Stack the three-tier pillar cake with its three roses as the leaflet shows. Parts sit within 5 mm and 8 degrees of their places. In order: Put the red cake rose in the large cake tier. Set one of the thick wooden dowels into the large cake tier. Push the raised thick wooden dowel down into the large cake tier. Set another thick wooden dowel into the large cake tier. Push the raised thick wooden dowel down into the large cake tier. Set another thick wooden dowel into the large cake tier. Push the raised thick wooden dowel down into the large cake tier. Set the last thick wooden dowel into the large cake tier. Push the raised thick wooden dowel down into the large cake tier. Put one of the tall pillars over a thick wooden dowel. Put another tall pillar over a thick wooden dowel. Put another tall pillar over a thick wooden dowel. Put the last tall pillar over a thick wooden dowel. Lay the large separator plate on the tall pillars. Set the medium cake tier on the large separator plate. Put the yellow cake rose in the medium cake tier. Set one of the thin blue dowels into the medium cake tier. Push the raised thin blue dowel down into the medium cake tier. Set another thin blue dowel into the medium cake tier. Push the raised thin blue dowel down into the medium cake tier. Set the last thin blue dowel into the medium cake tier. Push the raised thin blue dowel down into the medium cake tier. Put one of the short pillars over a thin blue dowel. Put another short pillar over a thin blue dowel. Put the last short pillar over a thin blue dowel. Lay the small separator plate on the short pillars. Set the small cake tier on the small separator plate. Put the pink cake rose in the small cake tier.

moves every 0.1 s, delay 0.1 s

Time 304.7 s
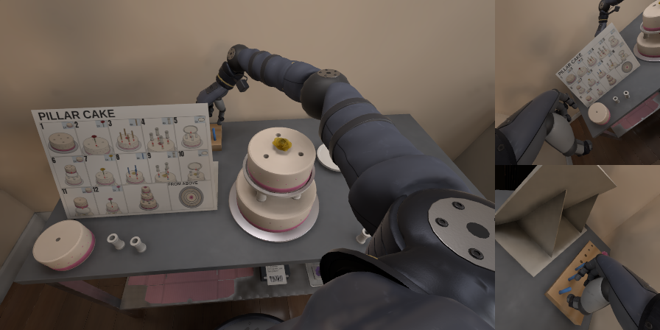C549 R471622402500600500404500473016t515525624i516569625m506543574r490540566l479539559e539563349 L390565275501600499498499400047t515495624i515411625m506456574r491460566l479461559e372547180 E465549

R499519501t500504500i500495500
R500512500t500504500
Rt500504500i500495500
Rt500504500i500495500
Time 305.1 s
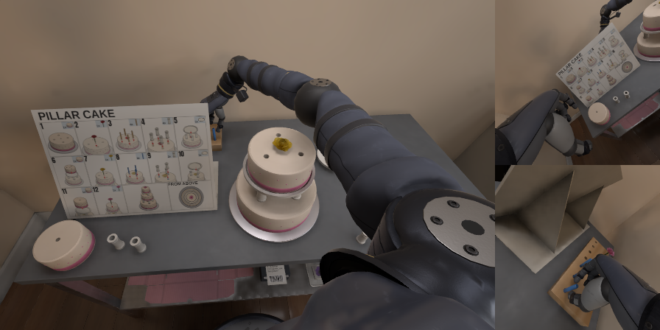C549 R471629402500600500404500473008t515531624i516563625m506543574r490540566l479539559e536567348 L390565275501600499498499400047t515495624i515411625m506456574r491460566l479461559e372547180 E465549

Rt500504500i500495500
Rt499504500i500495500
Rt499504500i500495500
Rt500504500i501495500
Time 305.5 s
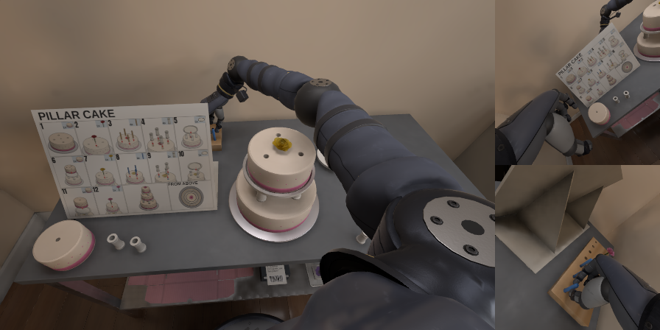C549 R471629402500600500404500473001t515535624i516558626m506543574r490540566l479539559e536567348 L390565275501600499498499400047t515495624i515411625m506456574r491460566l479461559e372547180 E465549

Rt500501499i500498499
Rt501505498i501494498m500500499r500500499l500500499
Rt501510496i501490496m500500497r500500497l500500497
Rt501512496i502489496l501500497
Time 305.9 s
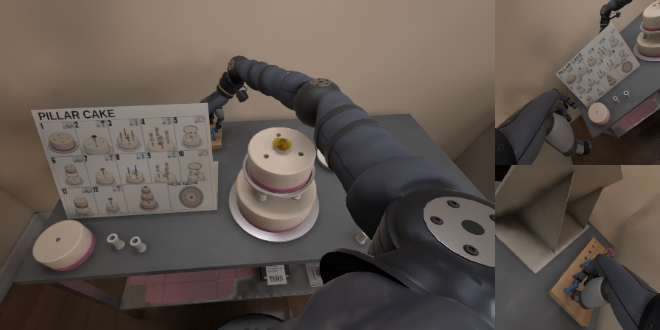C549 R471629402500600500404500473000t515536624i516556626m506543573r490540565l478539559e536567348 L390565275501600499498499400047t515495624i515411625m506456574r491460566l479461559e372547180 E465549

Rm500500497r500500497
Rm500500497r500500497l501501498
Rm500500497l501501498
R501498500m500500497r500500497l500500498
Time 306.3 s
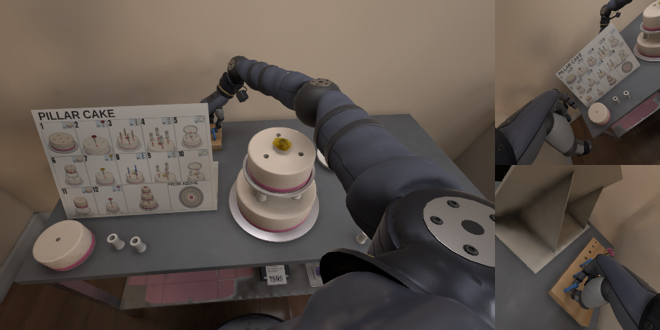C549 R471629402500600500404500473000t515537624i516555625m506544570r490540562l479540556e536567348 L390565275501600499498499400047t515495624i515411625m506456574r491460566l479461559e372547180 E465549

R501487500m500500497r500500497l500500498
R500473500e508483502
R501459498500498500500m500500497r500501497l500501498e509476503
R502451496500495500500e508475502
